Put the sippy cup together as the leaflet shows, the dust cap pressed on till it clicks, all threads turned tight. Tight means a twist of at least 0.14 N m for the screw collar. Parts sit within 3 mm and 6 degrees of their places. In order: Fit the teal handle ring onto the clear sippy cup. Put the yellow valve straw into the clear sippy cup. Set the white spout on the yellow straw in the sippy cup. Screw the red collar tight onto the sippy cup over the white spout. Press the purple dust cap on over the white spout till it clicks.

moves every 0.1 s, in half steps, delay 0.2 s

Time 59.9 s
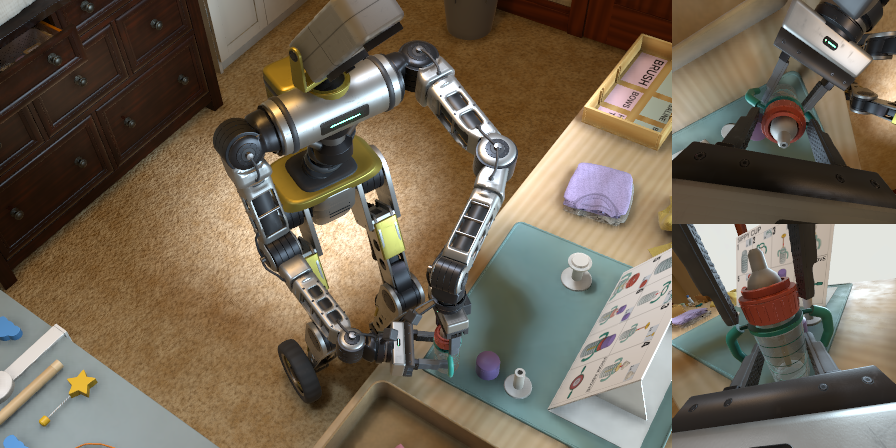C549 R529894494599516498498500400055e436873554 L527881494500600500463500593067e556815559

L500500500500392500500
L500500500500392500500
L500500500500392500500
L500502500500392500500
L500502500500392500500
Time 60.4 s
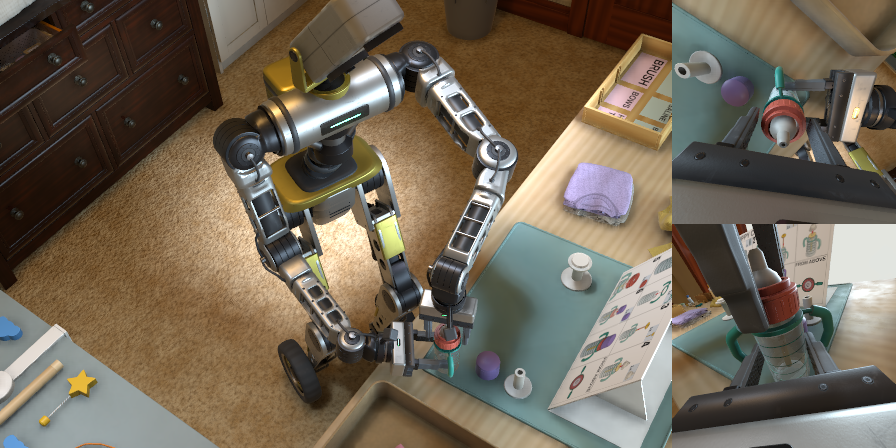C549 R529894494599516498498500400055e436873554 L527881494500600500402500518067e556816559

L500500500502392499500
L500498500502392499500
L500500500500392500500
L500500500500392500500
L500500500500390500500
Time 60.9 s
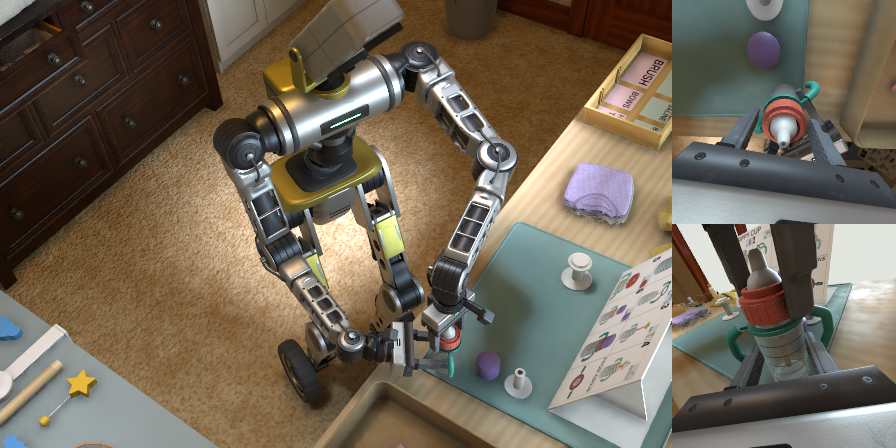C549 R529894494599516498498500400055e436873554 L527881494499600501433500426067e556818559

L500502500500390500500
L502502499500392500500
L499500498500392500500
L499500498500400500500
L500500500500438500500
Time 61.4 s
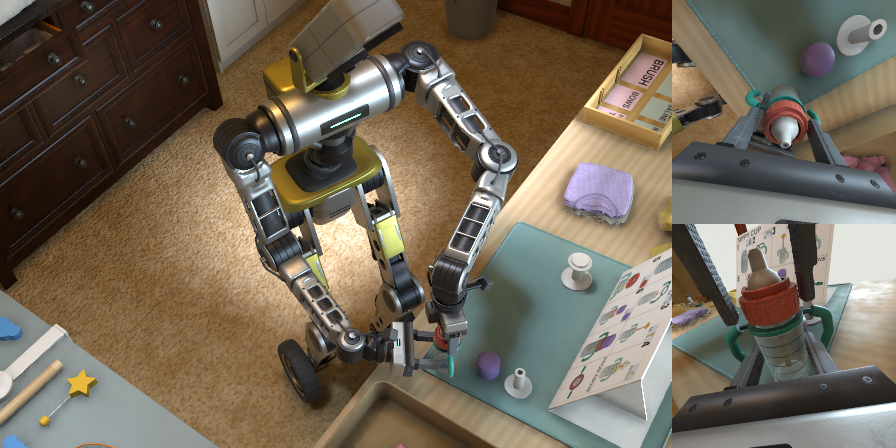C549 R529894494599516498498500400055e436873554 L527881494499600500529500404067e556820560

L501500502500478500500
hold
hold
L500500500500500500483
hold
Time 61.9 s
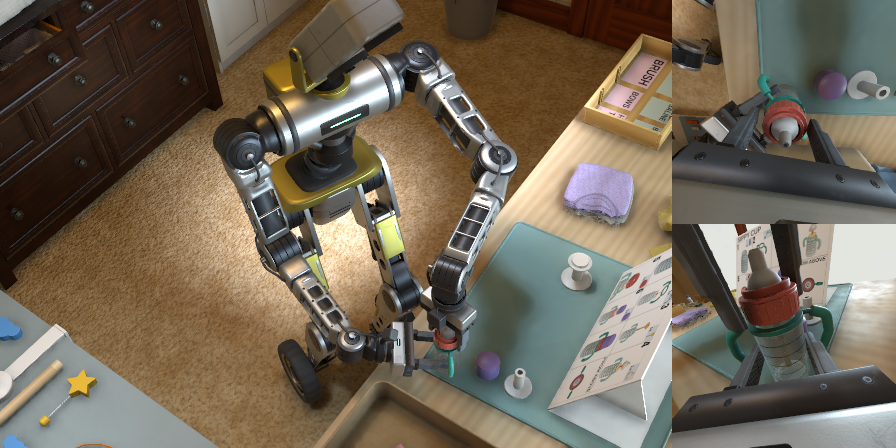C549 R529894494599516498498500400055e436873554 L527881494500600499570500429067e556821560

hold
hold
L500500500502508499500
L500500500502544499496
L500500500500584500500
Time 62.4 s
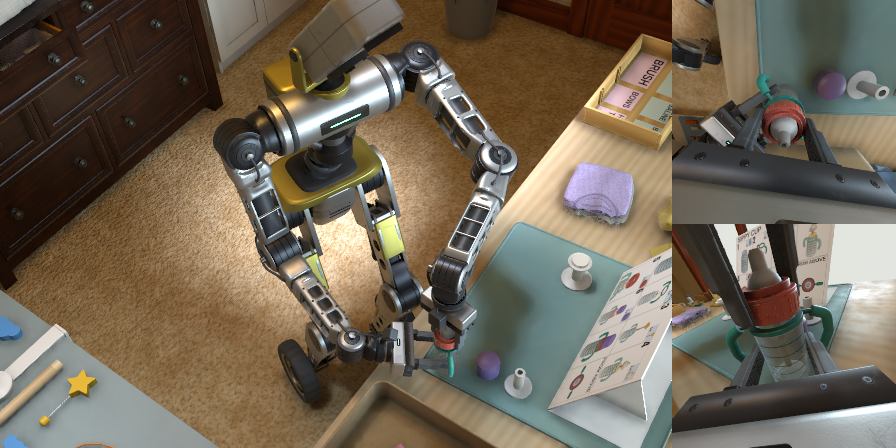C549 R529894494599516498498500400055e436873554 L527881494500600499570499428054e556821560

L498500501500602500500
L498500501500604500500
L498502501500606500500
L498500501502606501500
L498500501502606501500
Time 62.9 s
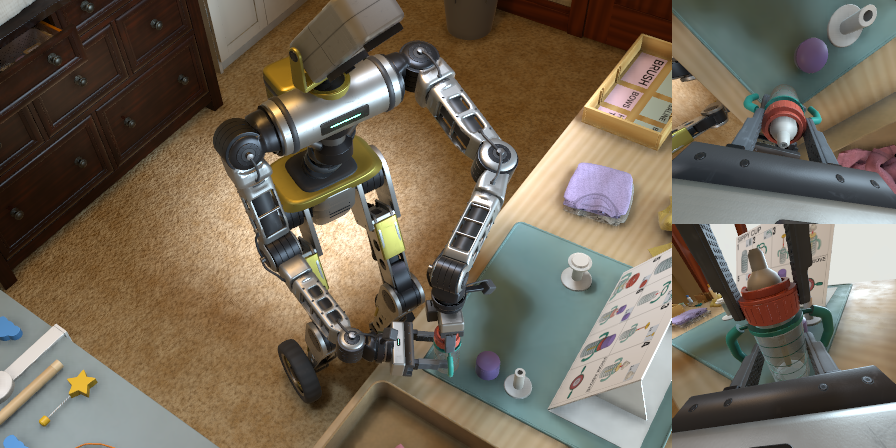C549 R529894494599516498498500400055e436873554 L527881494500600499496499400054e556819560

L499500502500606500500
L499500502500606500500
L501502502502606499500
L500502500502606499500
L501500502502604499500
